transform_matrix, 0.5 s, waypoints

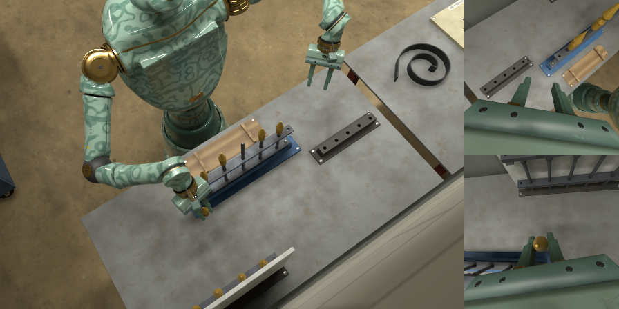R 553 -206 194, 49 9 -87, 19 -98 0, 23. L 420 323 289, 32 -37 -87, -77 -64 -1, 42. Base. Camera 868 -253 1394, -33 17 -93, 55 83 -4
right matrix: 0.853 0.189 0.486 0.553 0.165 -0.982 0.093 -0.206 0.495 0.001 -0.869 0.194; gripper: 0.023
left matrix: 0.556 -0.767 0.320 0.420 -0.670 -0.641 -0.374 0.323 0.492 -0.007 -0.871 0.289; gripper: 0.042
base: 0.000 0.000 0.000

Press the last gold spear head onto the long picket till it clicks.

right matrix: 0.683 0.618 0.389 0.487 0.539 -0.786 0.303 -0.055 0.493 0.003 -0.870 0.313; gripper: 0.000
left matrix: 0.556 -0.767 0.320 0.420 -0.670 -0.641 -0.374 0.323 0.492 -0.007 -0.870 0.289
